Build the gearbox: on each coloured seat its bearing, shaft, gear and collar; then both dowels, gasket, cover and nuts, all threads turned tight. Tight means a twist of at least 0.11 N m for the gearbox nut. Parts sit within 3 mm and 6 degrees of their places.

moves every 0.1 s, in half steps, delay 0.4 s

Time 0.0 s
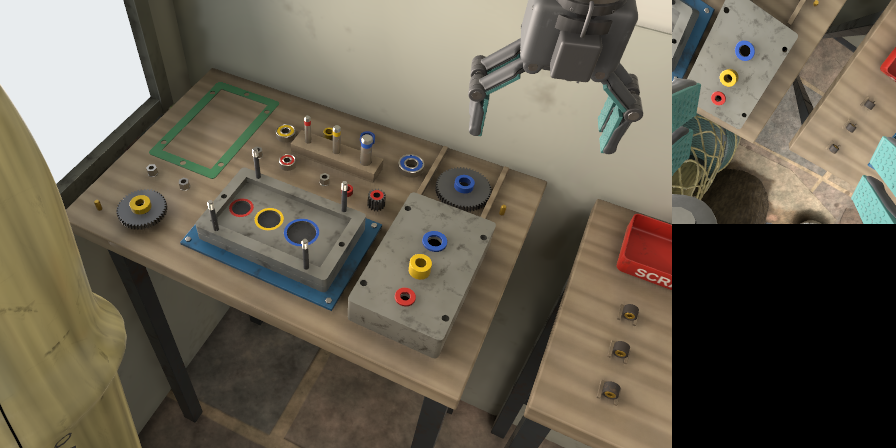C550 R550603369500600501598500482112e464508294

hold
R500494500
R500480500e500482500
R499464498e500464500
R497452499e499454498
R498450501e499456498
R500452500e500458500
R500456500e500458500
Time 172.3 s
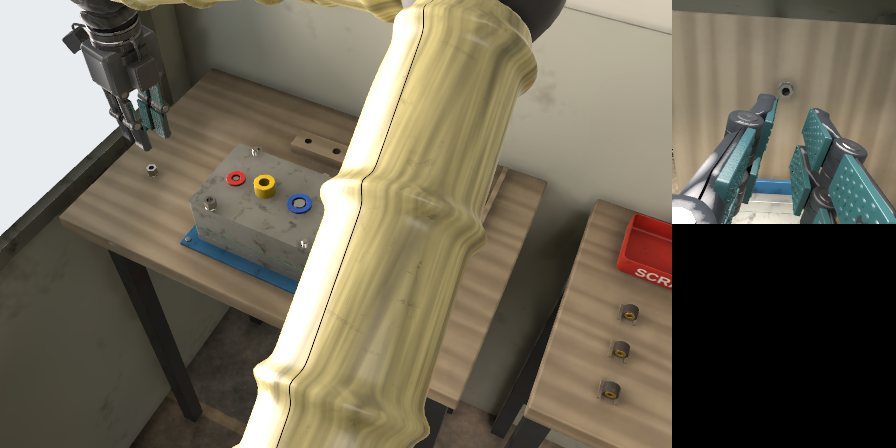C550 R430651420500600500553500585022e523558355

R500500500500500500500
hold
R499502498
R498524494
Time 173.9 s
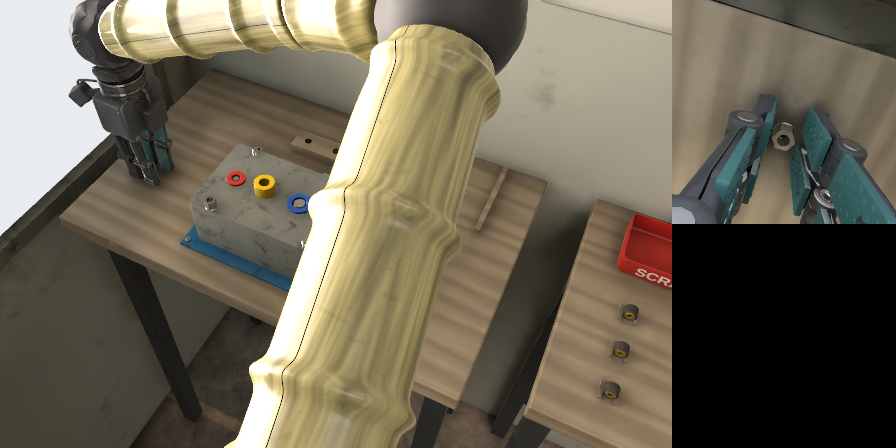C550 R428670420500600500545500589022e521567360

hold
R500480500500496500500
R504458499500490500500
R516436492500472500500e530478481
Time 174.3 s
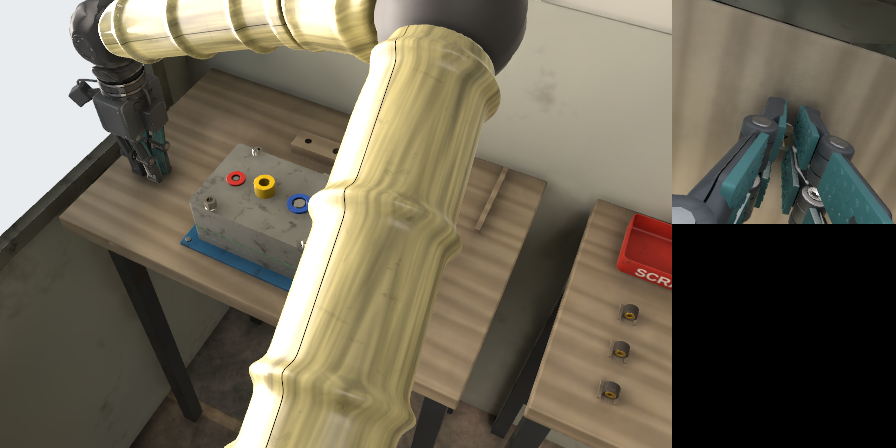C550 R428670420500600500545500589009e521567360

R535424486500450500500e550480473
R561424481498436501500e570482464
R580432475498430501500e584488456
R592446471498430501500e593496449
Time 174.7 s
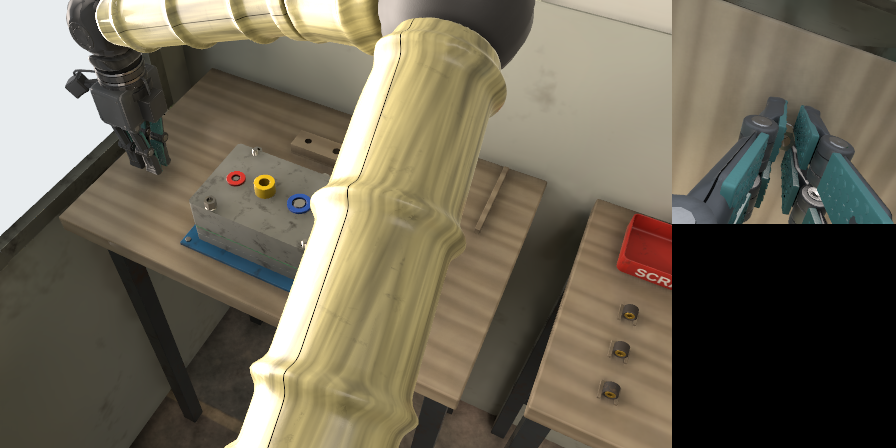C550 R429664420500600500539500592009e522565359

R598456467497430499500e593500445
R602464465497428499500e595508443
R605470466498428501500e594516441
R607478466498428501500e591520437
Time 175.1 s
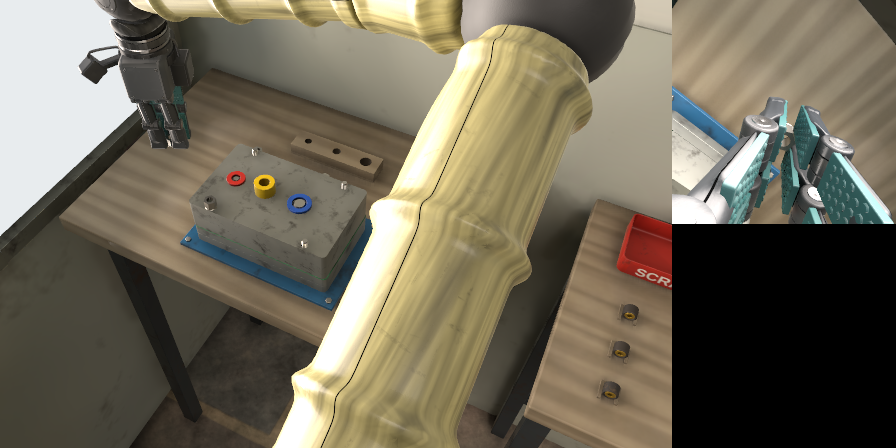C550 R443648415500600500493500600009e536561351

R607482466499428498500e586522435
R606484464499428498500e582520430
R606486464497428499500e579522427
R603490467498432501500e573528429
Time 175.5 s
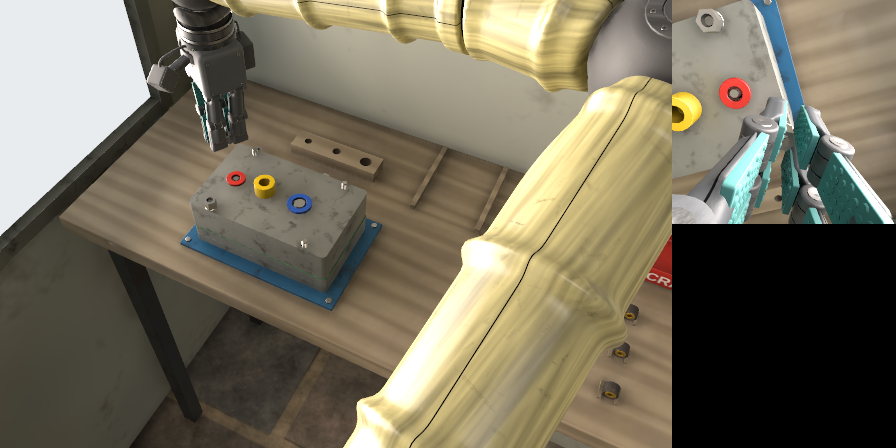C550 R465641408499600500443500582009e557562338

R595498470497436499500e566532433
R574510477499448498500
R551520483499462498500
R525526492497478499500
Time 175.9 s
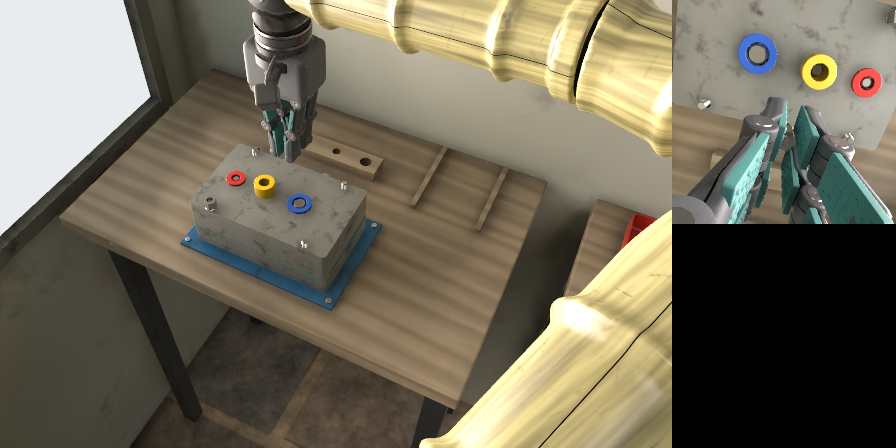C550 R487637400500600500409500542009e575567323

R506524498
R498514501
R497504499
hold
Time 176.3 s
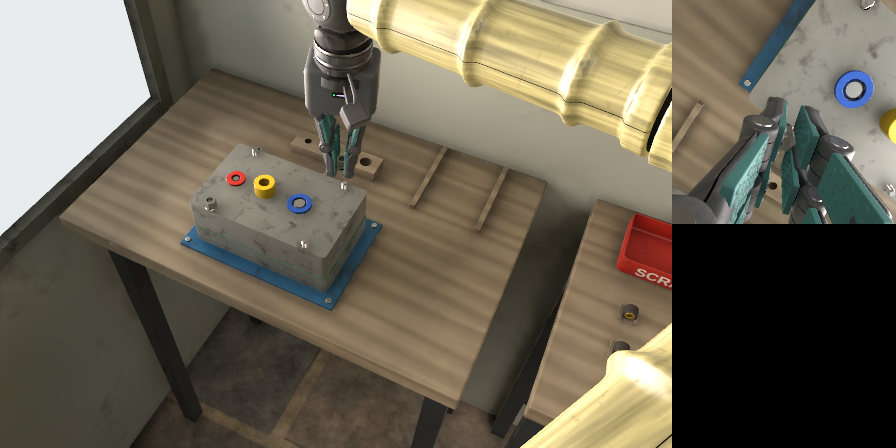C550 R502641395500600500400500507009e586574311

hold
R500508500503484501500
R500516500503470503500e508520497
R499518498501478502500
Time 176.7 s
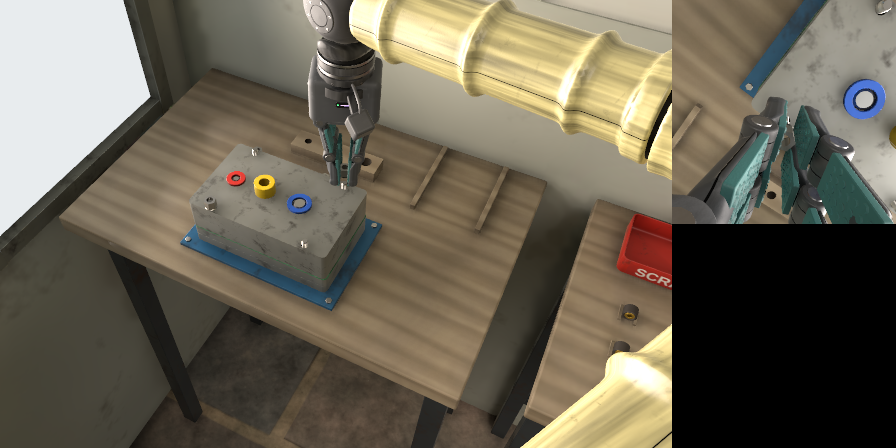C550 R502643395500600499400500507009e586574311

R500514500500490500500
R498510501500478500500
R497510499500460500500
R500510500500446500500e504516501
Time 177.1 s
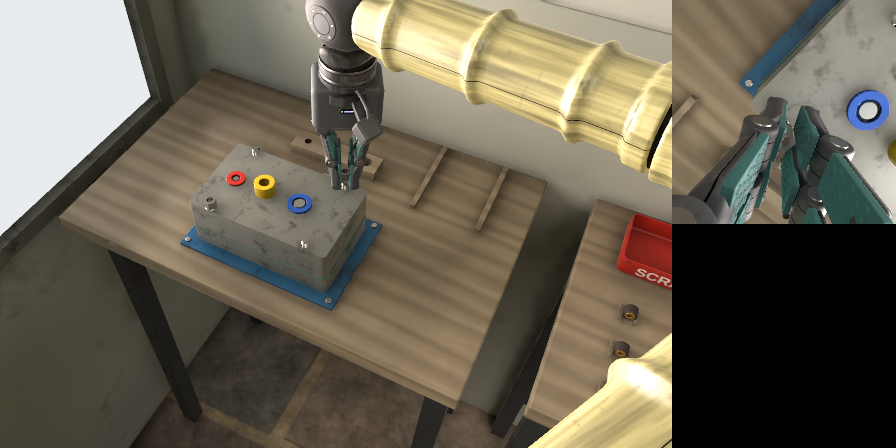C550 R502645395499600501400499494009e587576311

R500510500500452500500
R500506500500508500500
R500504500500570500500e496492501
R500504500500600500500
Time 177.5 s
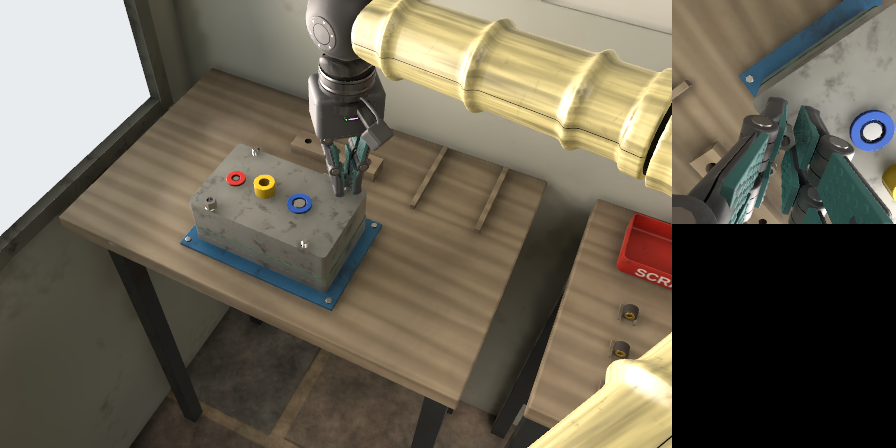C550 R502648395499600500406500467009e588579311

R500504500500606500500e497488499
R500504500498608501500
R500504500498608501500e496486499
R500504500500608500500e496488499
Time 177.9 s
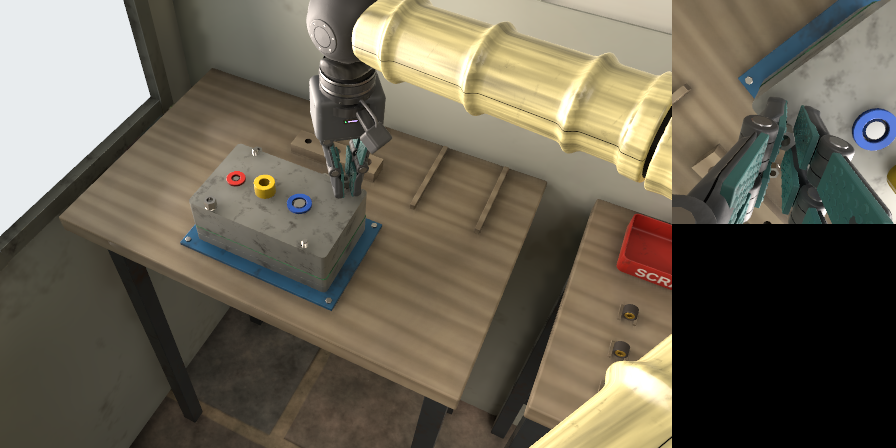C550 R502648395499600501400499490009e588578311

R500504500500608500500
R500504500498608501500e492486503
R500504500497606499500
R500504500498606501500e492486503
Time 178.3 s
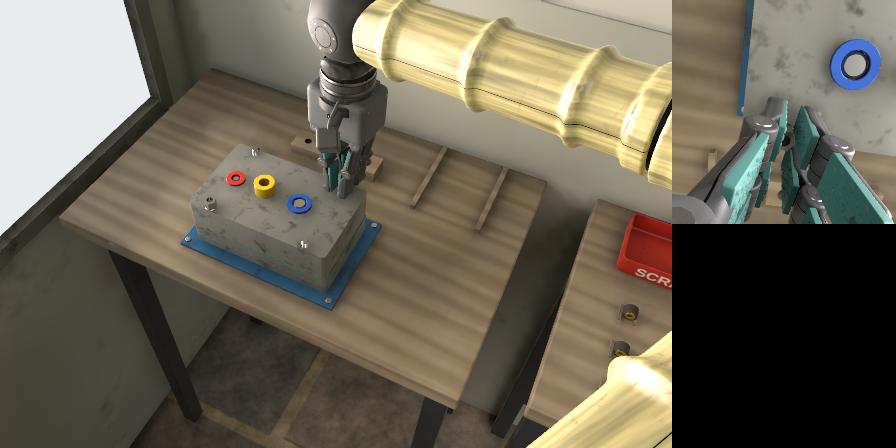C550 R502648395499600501429499570009e587574310

R500504500500608500500
R500504500500608500500e494484500
R500504500498608501500e494486500
R500504500498608501500e492484501
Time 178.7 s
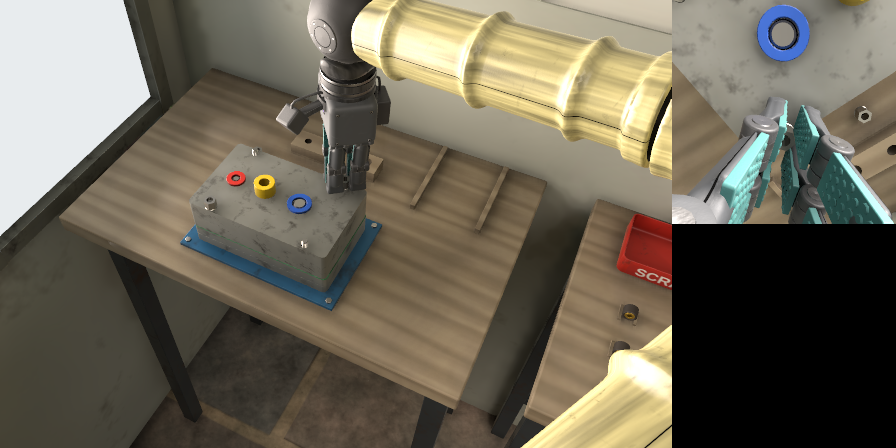C550 R502648395499600500489499599009e586571310

R500504500497608499500e492482501
R500504500497608499500
R500504500500608500500e490478501
R500504500500608500500
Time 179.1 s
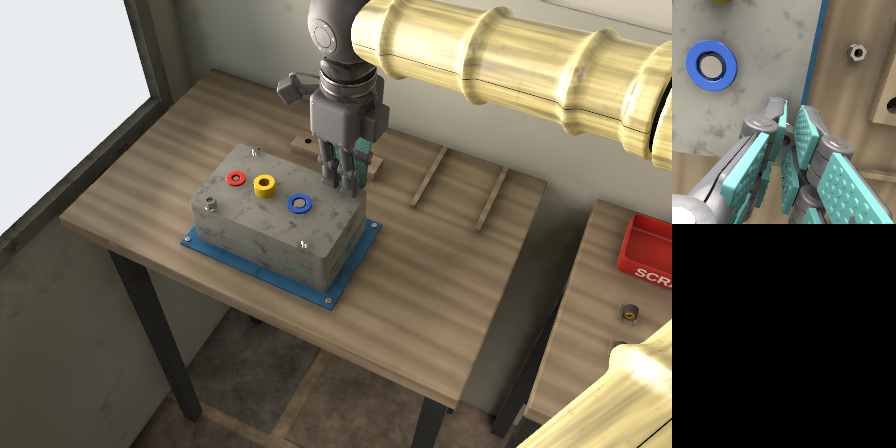C550 R502648395499600501563500578009e585568310

R500502500498606501500e488480502
R500502500498606501500
R500502500498608501500e487476500
R500502500497608499500e486476503
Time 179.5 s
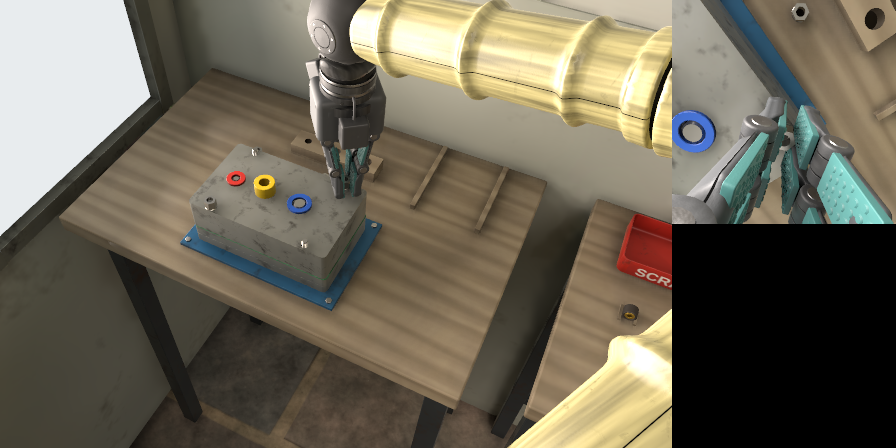C550 R502648395499600501599501511009e583563310

R500502500497606499500
R500502500500606500500e485472499
R500502500500606500500
R500502500500606500500e481470500
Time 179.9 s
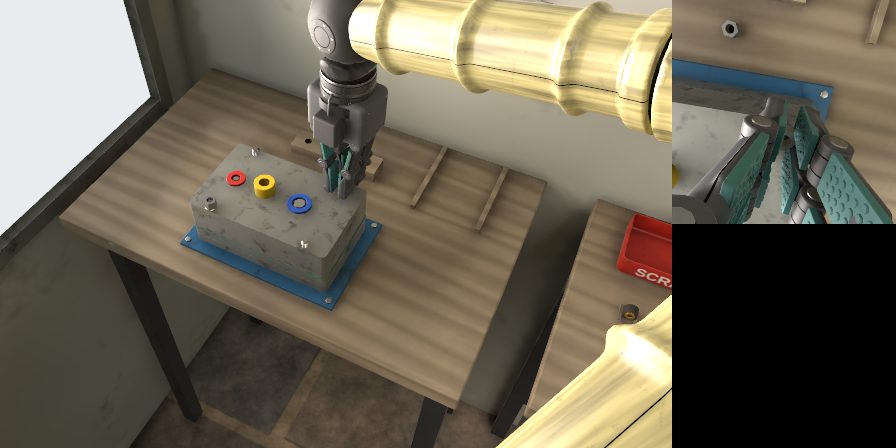C550 R502648395499600501578501438009e580558309

R500502500499606498500e481472500
R500502500498586501500
R500502500500544500500
hold
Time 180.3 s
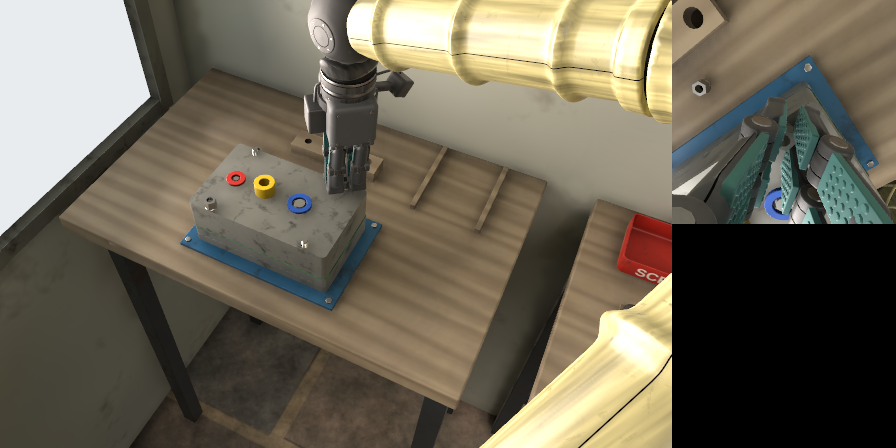C550 R502648395499600501502501400009e576550309

hold
R500502500500500500510
R500502500500500500509
hold
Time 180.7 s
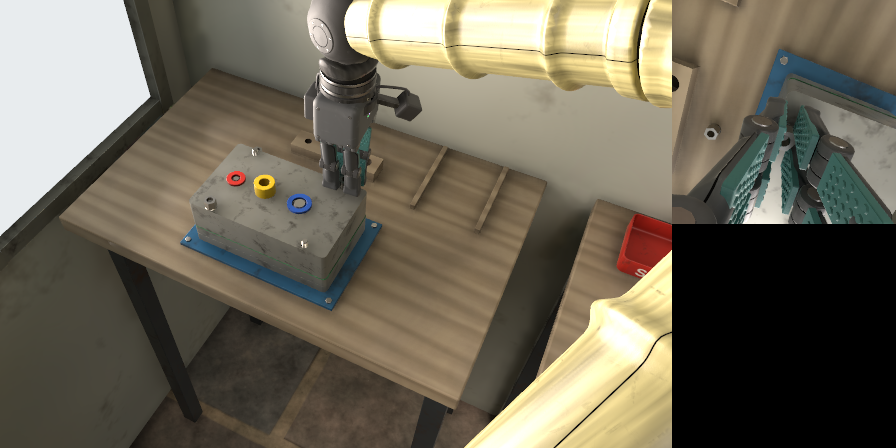C550 R502648395499600501463500407009e574546309

hold
R500498500500494500500
R500500500500460500500e509514501
R498500501500418500500e518528502
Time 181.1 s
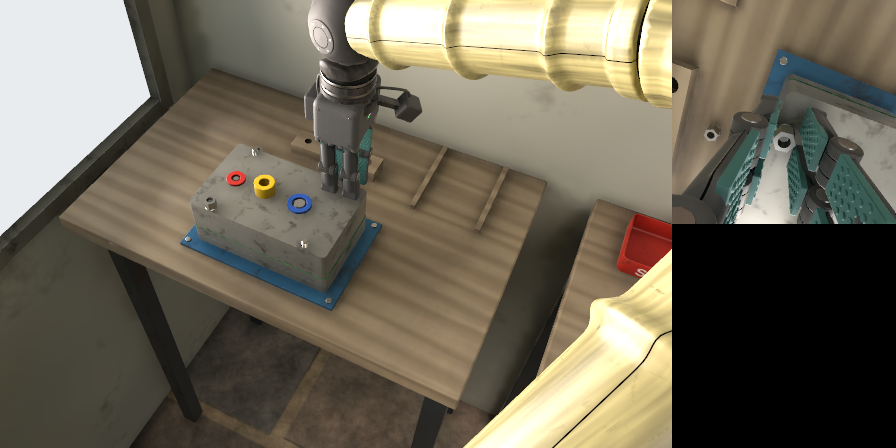C550 R502649395499600501463500407018e574546309

R498500501500398500500e520534504
R500500500500394500500e518534502
R500500500502394499500e517532501
R497500499500394500500
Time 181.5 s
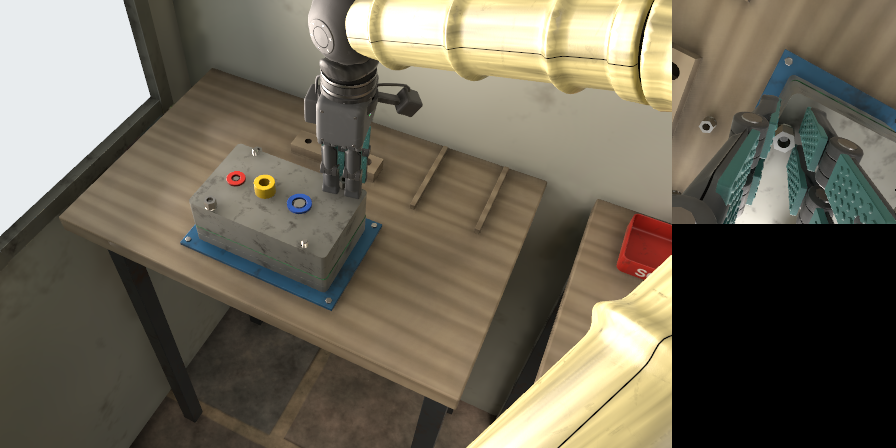C550 R502649395499600500482500402018e575547309

R497498499500394500500e514528504
R498500501500392500500
R500500500500394500500e513530502
R500500500500394500500
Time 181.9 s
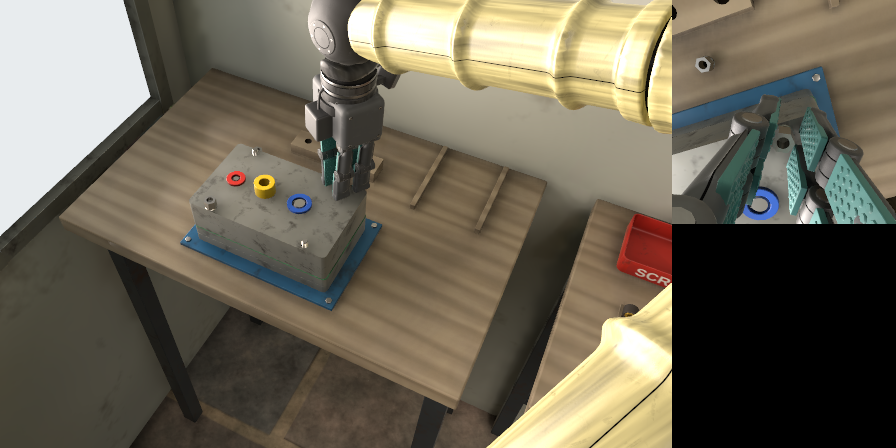C550 R502649395499600500557501418018e579555309

R500500500500394500500e513526500
R498498501501394502500
R497502499500394500500e511524501
R498500501502394499500
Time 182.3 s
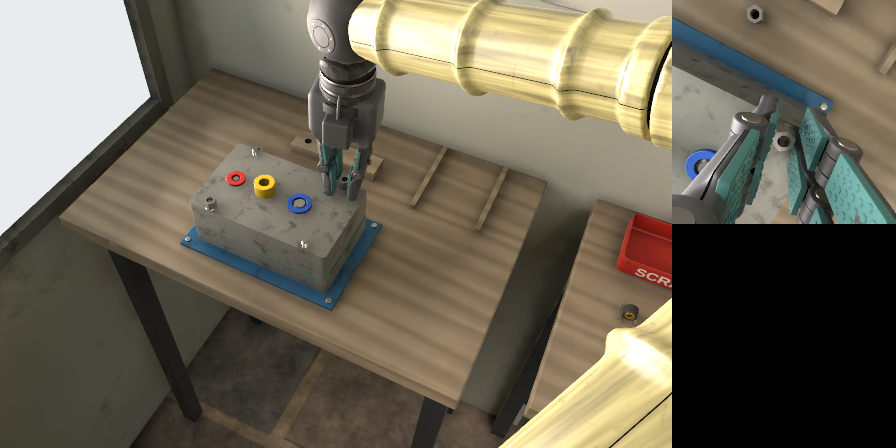C550 R502648395499600500599501484018e581560310

R500500500502392499500e509522501
R500498500500394500500
R499500498500394500500e507522502
R498500501500394500500
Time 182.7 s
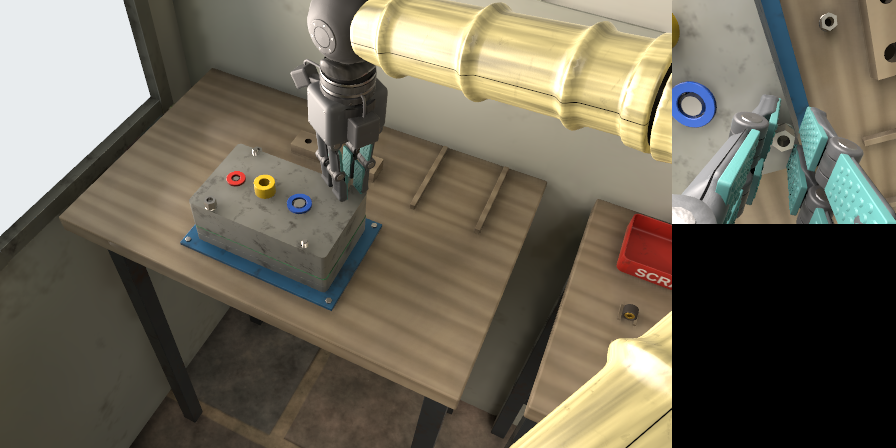C550 R502649395499600500581501559018e583565310

R498500501500394500500e507522502
R500500500500394500500
R500502500500396500500e507522502
R497498499500398500500
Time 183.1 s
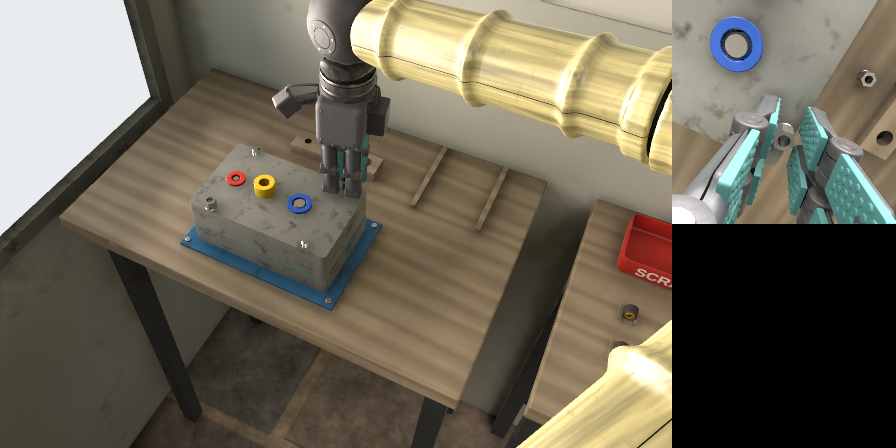C550 R502648395499600500505500600018e585570311

R497500499500398500500e506516500
R498498501501398502500
R500500500501398502500e506514498
R500500500502398499500e504516501
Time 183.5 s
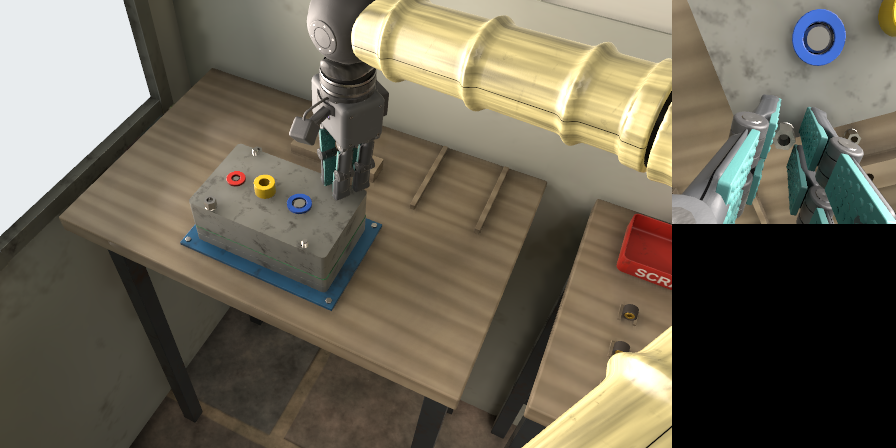C550 R502649395499600500441500581018e586574311

R500500500502410499482
R498500501500448500500
hold
R500500500
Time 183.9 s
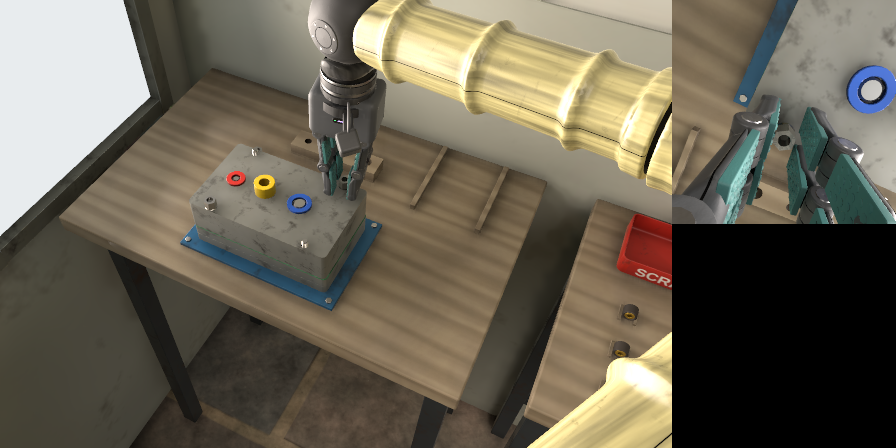C550 R502648395499600500402499518018e587577311

R500500500500514500500
R500500500500552500500e498498501
R500500500500588500500
R500500500500602500500e496488499
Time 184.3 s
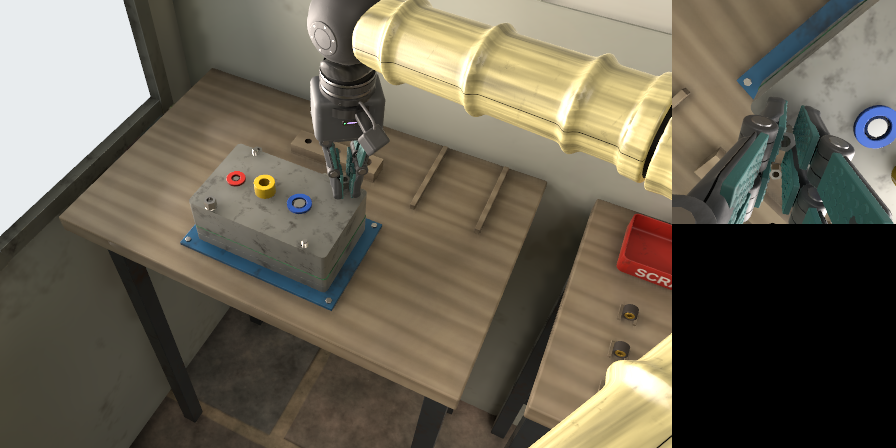C550 R502648395499600500401499485009e588578311

R500500500498604501500
R500500500498606501500e496486499
R498498501499606498500e496486501
R498498501499604498500
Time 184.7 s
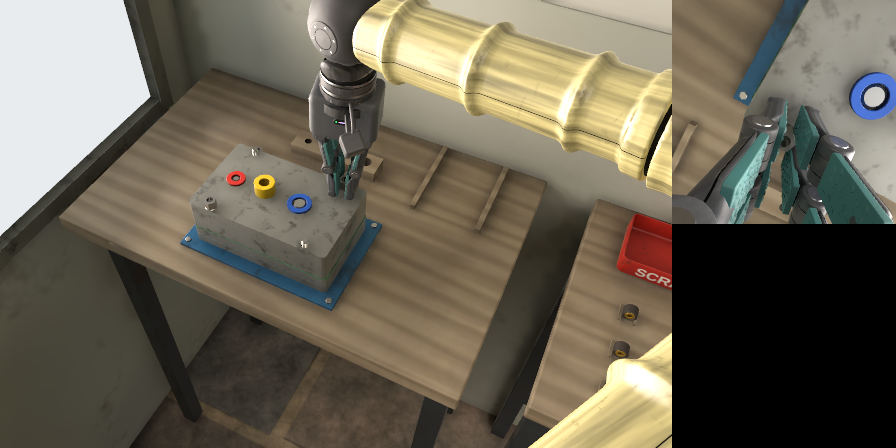C550 R502649395499600501404499529009e587577311

R498498501500604500500e494482500
R500498500500606500500
R500498500498606501500e494484500
R500498500498604501500
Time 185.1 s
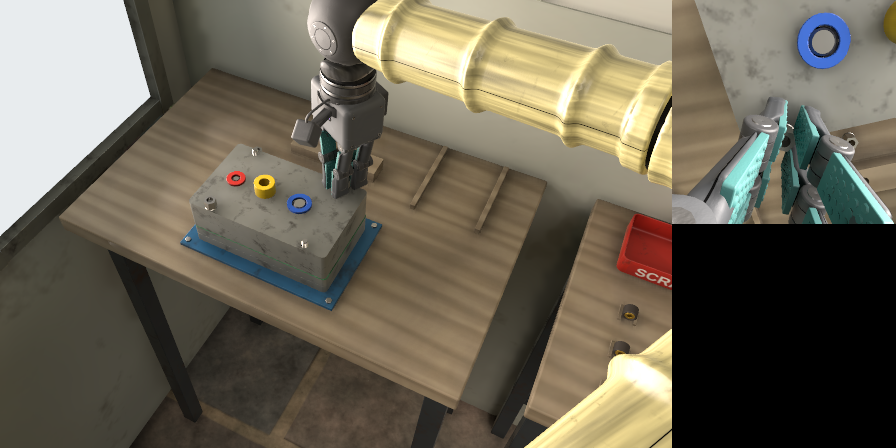C550 R502649395499600500453499588009e587574311

R500498500500604500500e493482498
R500498500500606500500
R500498500500606500500e490482501
R498498501499604498500
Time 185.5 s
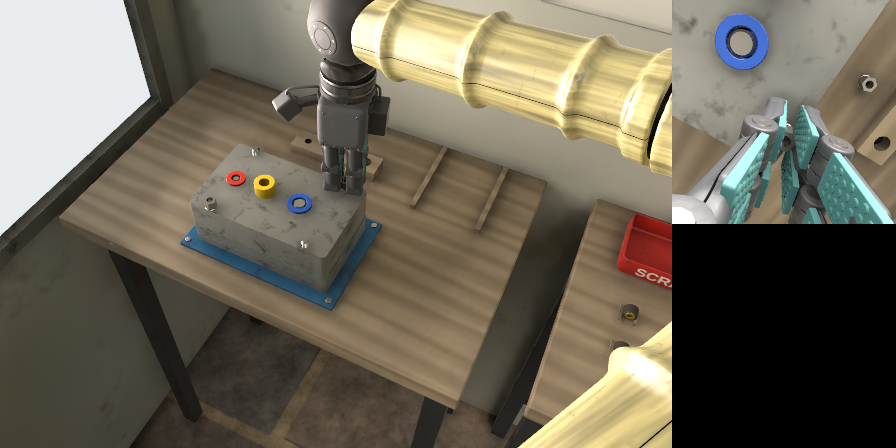C550 R502649395499600500537500593009e585569310

R498498501498604501500e490480501
R500498500498604501500e490482501
R500498500500604500500e491480499
R500498500499606498500
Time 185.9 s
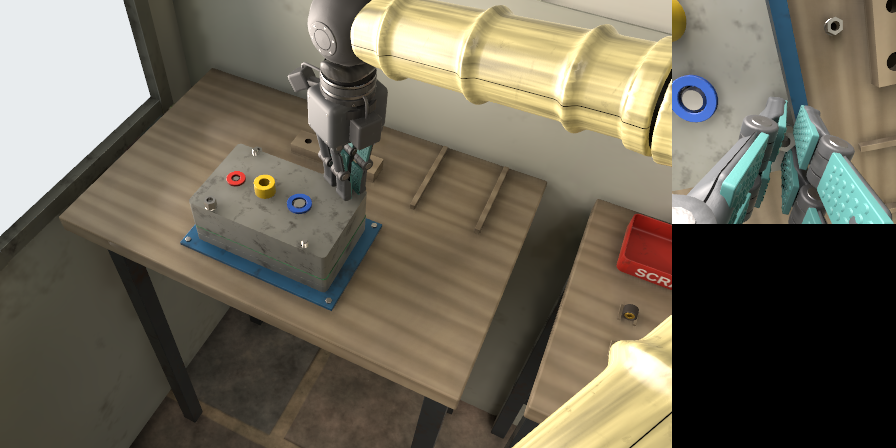C550 R502649395499600501588501548009e584566310

R500498500499606498500e487474500
R500498500500604500500
R500498500500604500500e487474498
R500498500500592500500
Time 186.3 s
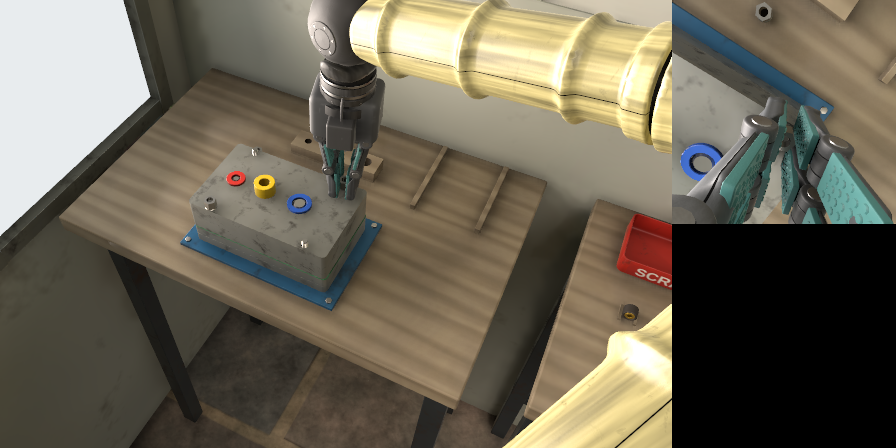C550 R502649395499600501593501463009e581559310

R500498500500554500500
hold
hold
R500498500500500500510
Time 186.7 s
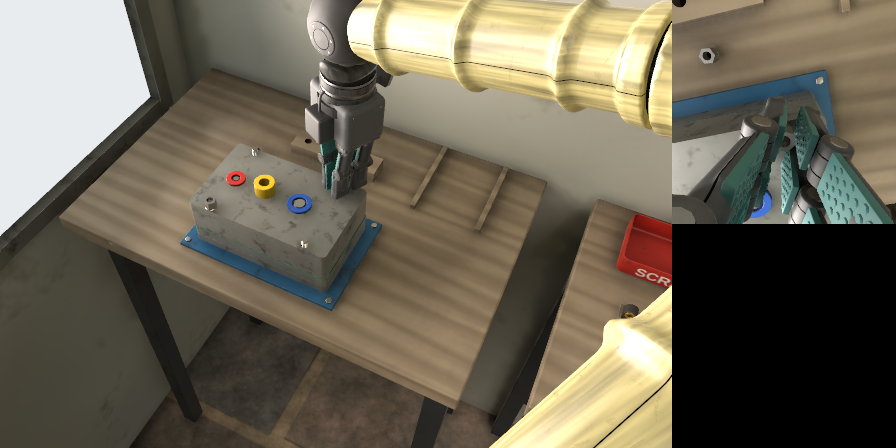C550 R502649395499600501550501414009e579555310

R500498500500500500509
hold
hold
hold
